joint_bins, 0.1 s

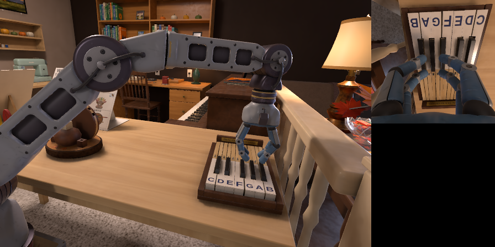R joints 62 42 52 -1 88 -154, 624 -608 92, -3 1 -100, -4 100 1, 23, tips 18 -20 147, 18 19 147, -18 19 147, -18 -19 147. Torso joints 116. Camera 77 -564 344, 91 26 -31, 29 -96 3

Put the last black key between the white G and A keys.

128 131 112 128 141 128 88 128 125 128 128 131 128 128 131 128 128 125 128 128
